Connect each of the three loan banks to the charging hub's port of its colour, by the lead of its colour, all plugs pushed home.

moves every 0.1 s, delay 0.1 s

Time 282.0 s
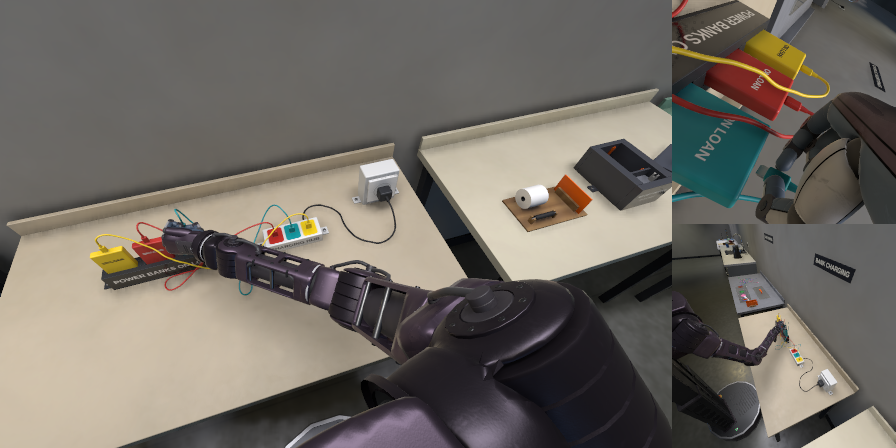C553 R413644356462527589408495462003t516526591i516545592m506538552r492537546l482536543e509615299 E462553

hold
R499500498
hold
hold
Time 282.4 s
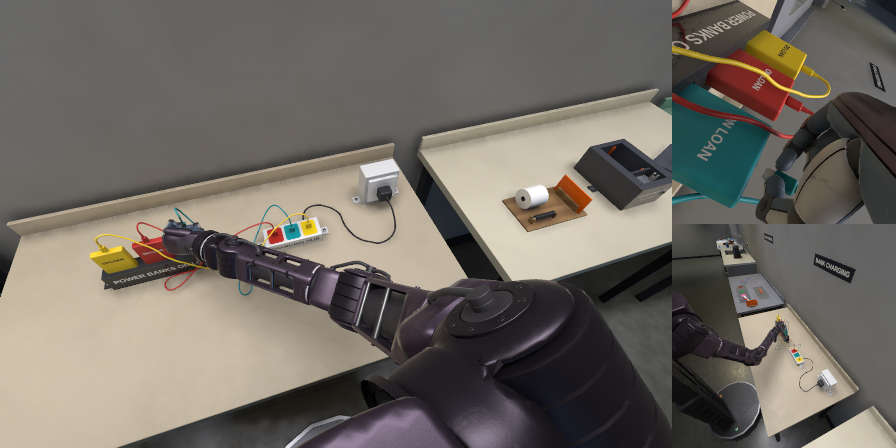C553 R412644356462527589408495462003t516526591i516545592m506538552r492537546l482536543e508615299 E462553

hold
hold
Rt500512495i502491495r500500501l500499500
Rt501514494i503489493
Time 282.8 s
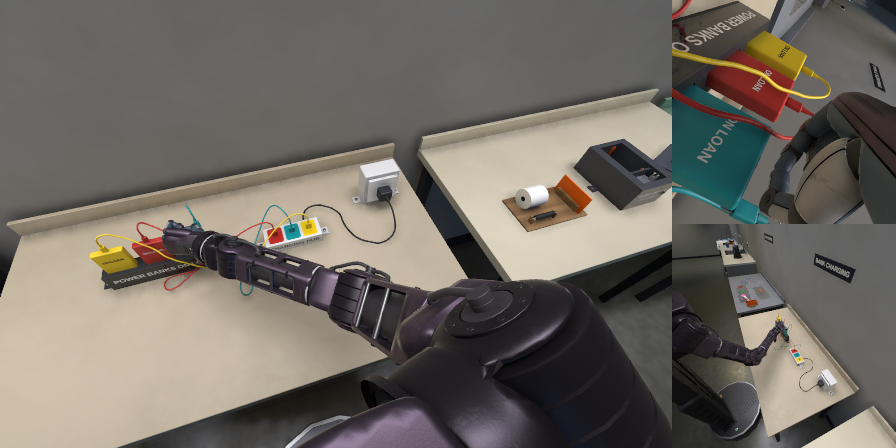C553 R412644356462527589408495462000t516530588i517539589m506538552r492537546l482536543e508615299 E462553

Rt501517491i503487490
Rt502520487i504485486
Rt503522484i505483483
Rt503524482i505481481
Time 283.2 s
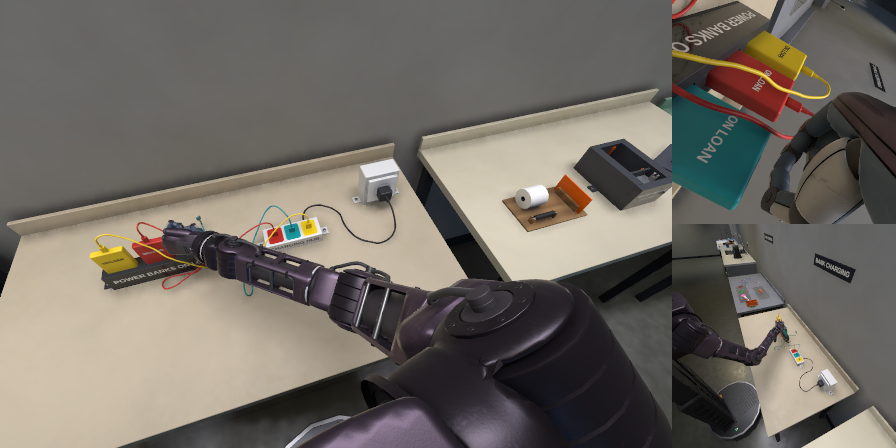C553 R412644356462527589408495462000t516532590i517540590m506538552r492537547l481535543e508615299 E462553

Rt503522484i505482483m500500499r500500499l500501499
Rt502517488i504486487m500501498r499501498
Rt500510493i502492493l500501498
Rt500506496i501496496m500501498r500501498
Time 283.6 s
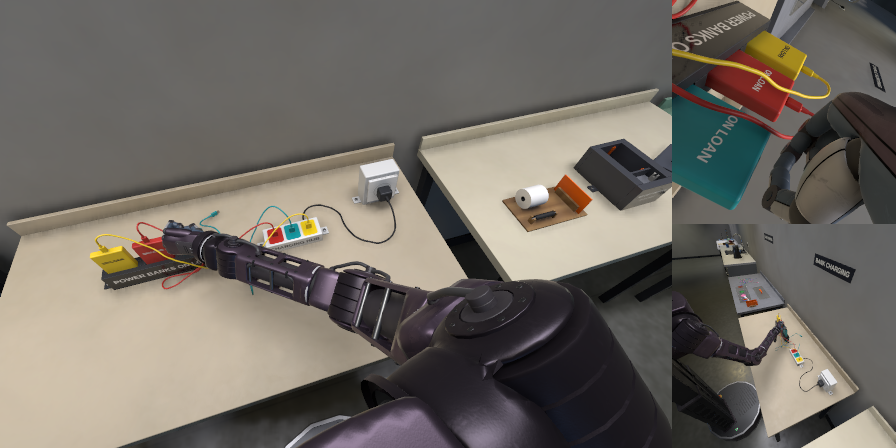C553 R412644356462527589408495462000t516533590i516540591m506538551r492537546l481536542e508615299 E462553

Rt500502498i501499498m500501498
Rt499499499i500502500m500499500r500501500l500500501
Rm500499503r500499502l501499503
Rm499498505r500499504l501498504
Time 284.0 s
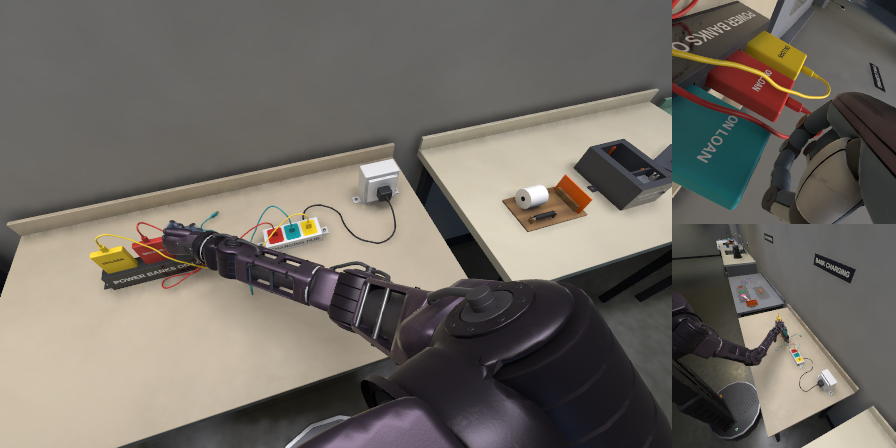C553 R412644356462527589408495462000t515532589i517542590m506539550r492537545l481536541e508615299 E462553

Rt501506497i501494496m499499505r500498504
Rt502516490i503486489l501499502
Rt504522483i506481482m500500501
R501497499t503518486i504485486m500500501
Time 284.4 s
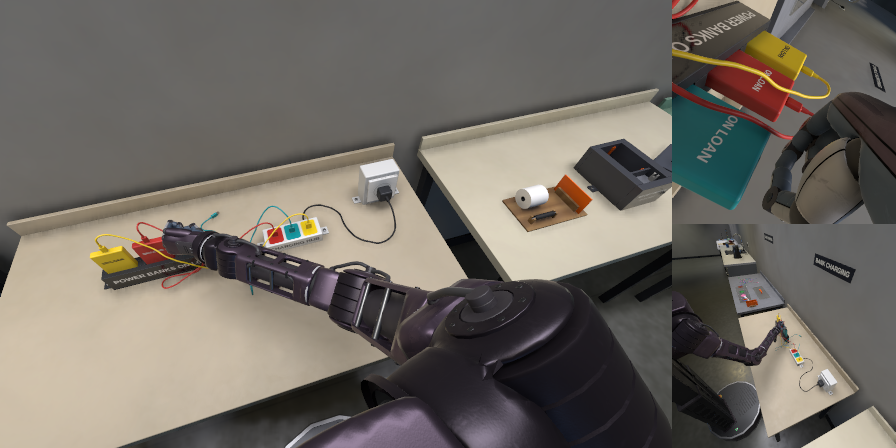C553 R412644356462527589408495462000t515533588i517541589m505537555r492535549l482534545e508615299 E462553

R502494498t501505495i501498496m500499503r500500502l500500501
R504487497t499490501i498514502m500498504l500499503
R506480495t499484503i498519503m500500506r500498503
R510476493t499486504r500498503
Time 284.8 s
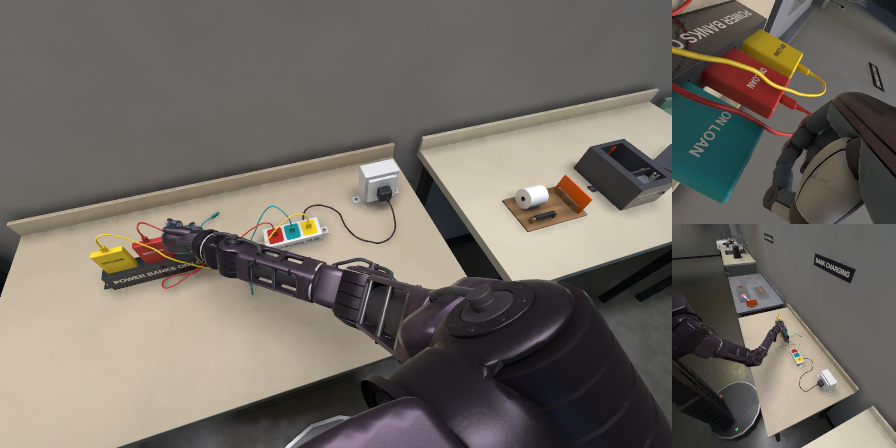C553 R413641356462527589408496462000t515532587i517544588m505536558r492535551l482533546e511614301 E462553

R516476492498499499500t499493501i499507501m500501503r500499503l500500501
R526479491495498497500t500499500l500500501
R536482489492496495500l500500501e545472534
R544486489491495493500t500501500i500499500r500501501l500500501
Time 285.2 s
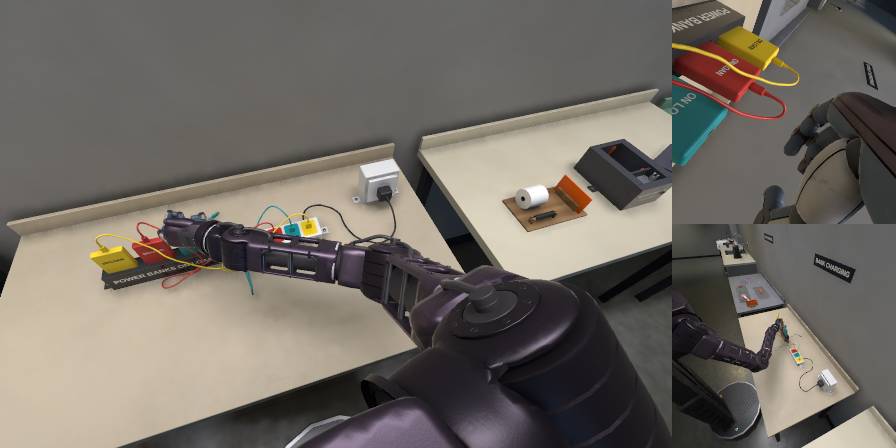C553 R422632352461532587408496460016t514519591i514560592m505537562r492533555l482533549e527606313 E462553

R548489490490495493500l501500501
R549493491489495493500
R549496494489494493500t500501500
R549499497489494493500i500499500
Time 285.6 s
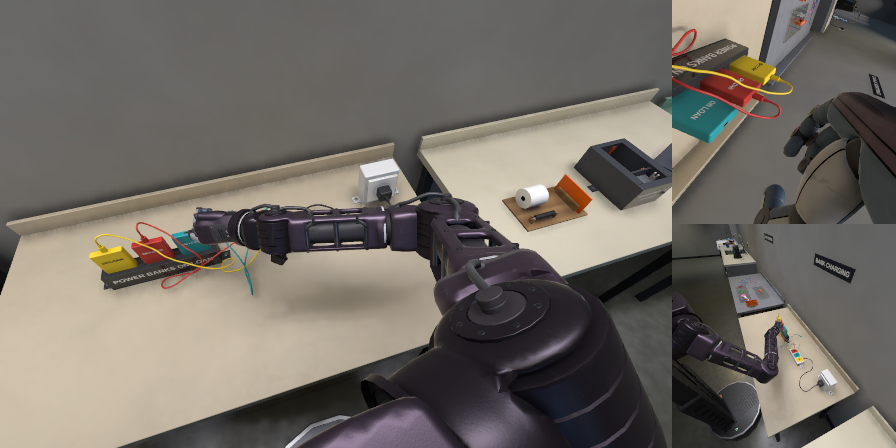C553 R439628348459545579411499455015t514520591i515559592m505537562r492534555l482533550e542596320 E462553

R549502498489495493500
R548503498489495493500
R546502499490495493500
R537501500492496495500
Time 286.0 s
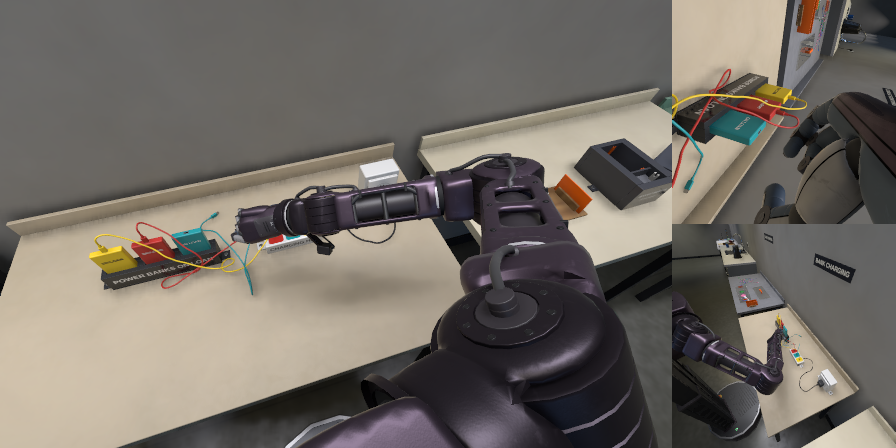C553 R459629347459561568414500448014t514521591i515558592m505537562r492534556l482533550e558579324 E462553

R526501500494497496500
R514500500
hold
R500500499499500500500
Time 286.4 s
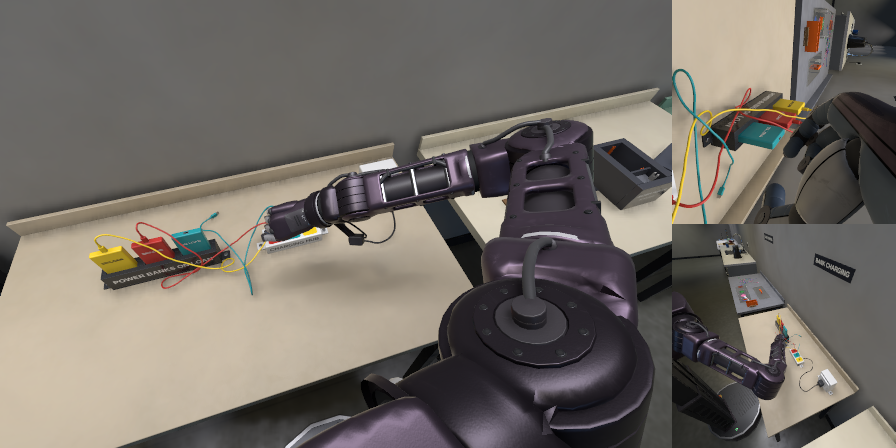C553 R471630347460569560417500445014t514521591i515558592m505537562r492534556l482533550e565568324 E462553

hold
hold
hold
R499499499
R499497500500503500500
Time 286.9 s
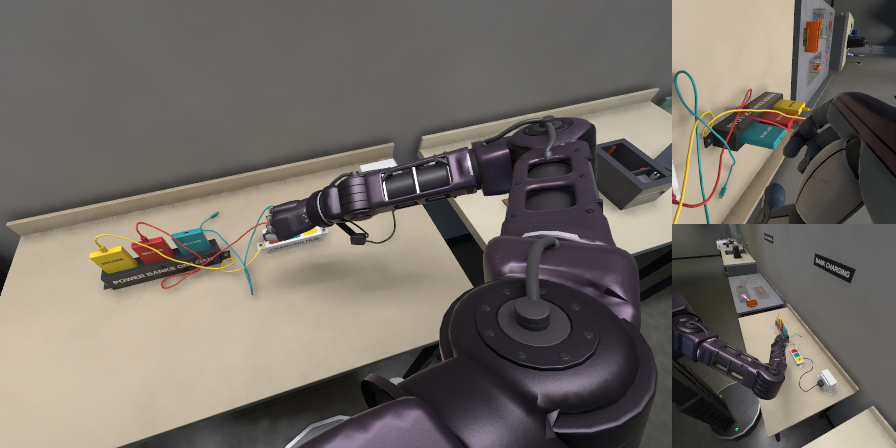C553 R471630347460570560417500445014t514521591i515558592m505537562r492534556l482533550e565567324 E462553

R499493501499506500500
R499488503497512501500
R499482506497517501500
R500479508496521501500
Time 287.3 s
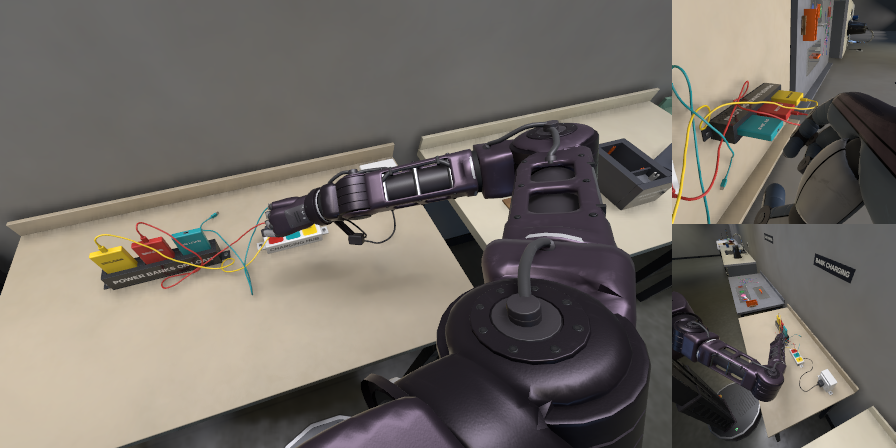C553 R471628347465571562412498452014t514521591i515558592m505537562r492534556l482533550e566569323 E462553

R500476508496522502500
R500476508496523502500
R499477508496523502500
R499477508496522502500
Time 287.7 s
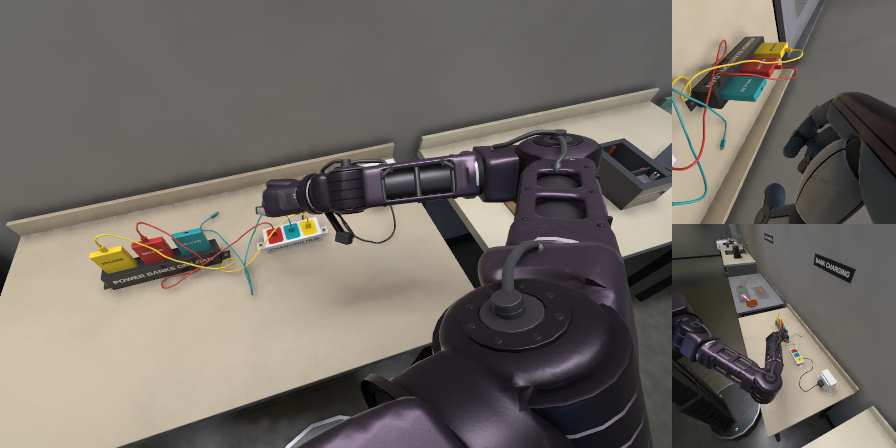C553 R472618352486574565401494485014t514521591i515558592m505537562r492534556l482533550e565572323 E462553

R499476509496522502500
R499476509496522501500
R500477509495523501500e483498509
R500478508495522501500
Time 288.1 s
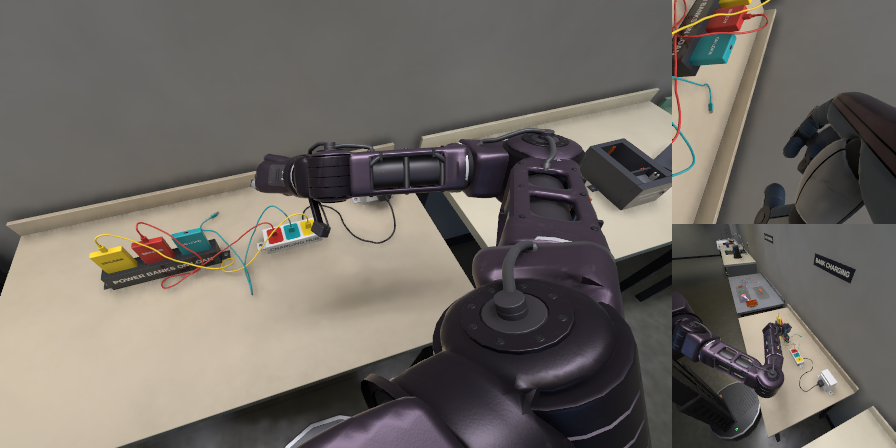C553 R473609355502578563401492513014t514521591i515558592m505537562r492534556l482533550e561573325 E462553

R499479508497520501500
R499485505498515501500
R500490503498510501500
R500494501
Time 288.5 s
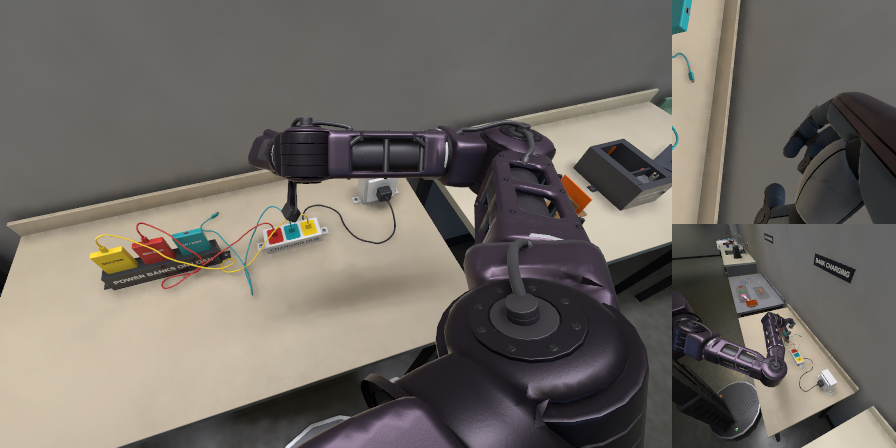C553 R473602358517581556409491540014t514521591i515558592m505537562r492534556l482533550e554573328 E462553

hold
hold
hold
B502503502
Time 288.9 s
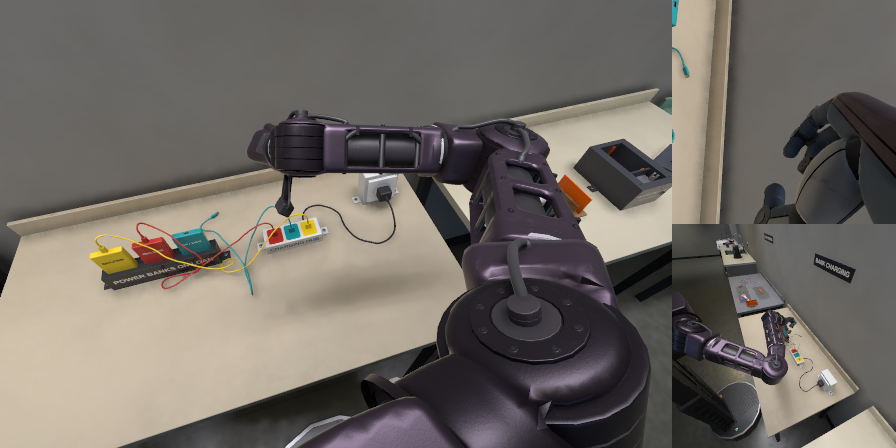C553 R473600359518582554411491544014t514521591i515558592m505537562r492534556l482533550e553572329 E462553

B509511508
B519522517
B527533526
B533541532
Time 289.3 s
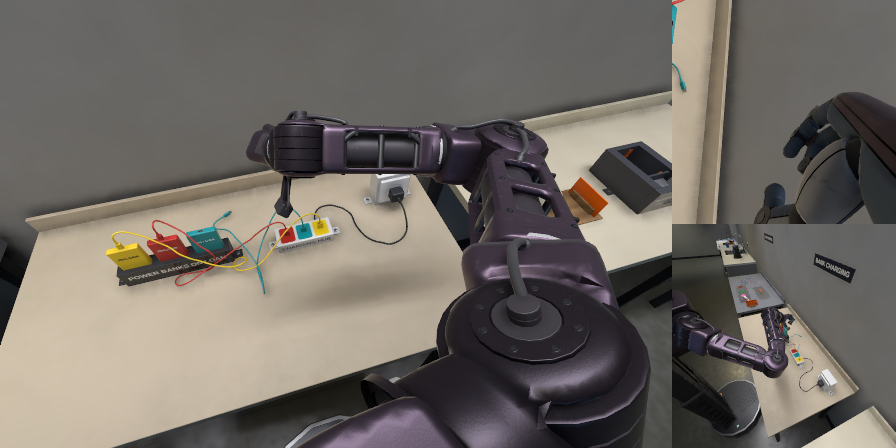C553 R472600358518582554410491543014t514521591i515558592m505537562r492534556l482533550e550573329 E462553

B537546535
B538546535
B535544533
B529536528
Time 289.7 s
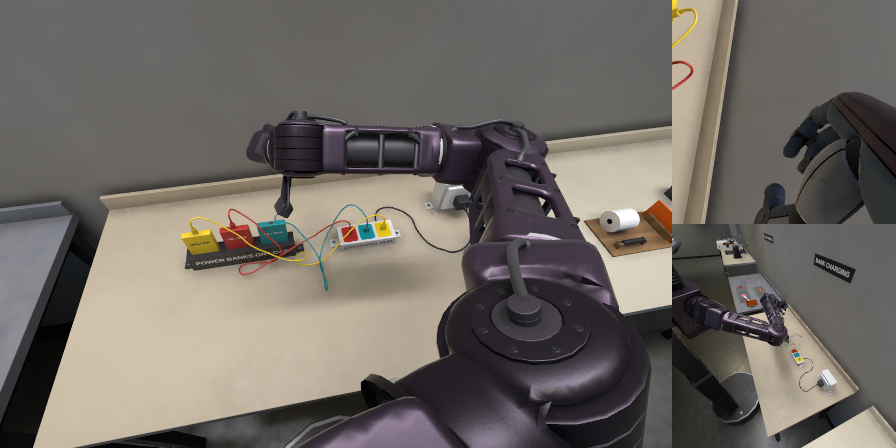C553 R474601359519582554410492544014t514521591i515558592m505537562r492534556l482533550e554572328 E462553

B522527522
B514516513
hold
hold
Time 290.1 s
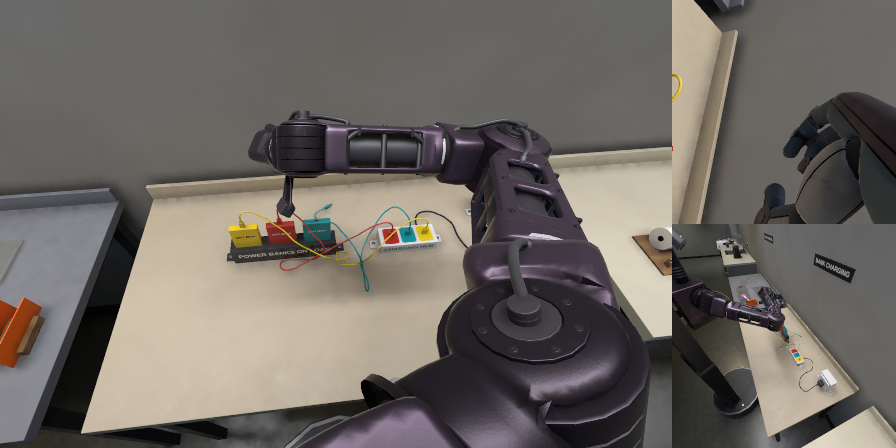C553 R474601359519582554410492544014t514521591i515558592m505537562r492534556l482533550e556572328 E462553

hold
hold
hold
hold
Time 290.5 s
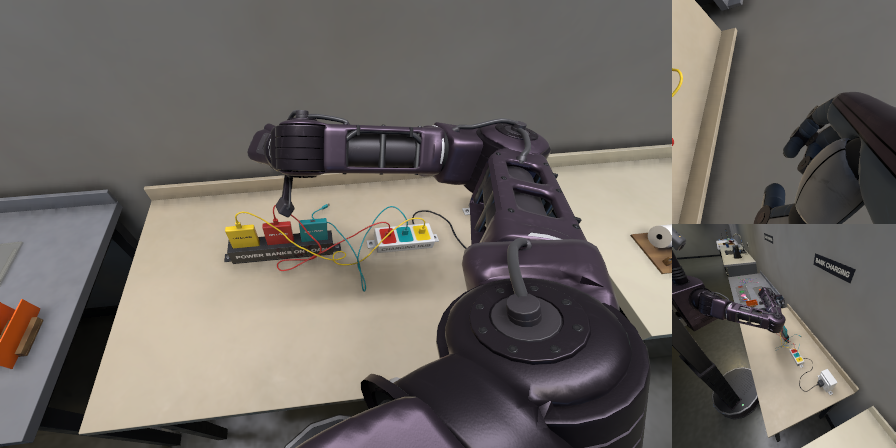C553 R473601359518582554410491544014t514521591i515558592m505537562r492534556l482533550e553572329 E462553

R499500499
hold
hold
hold
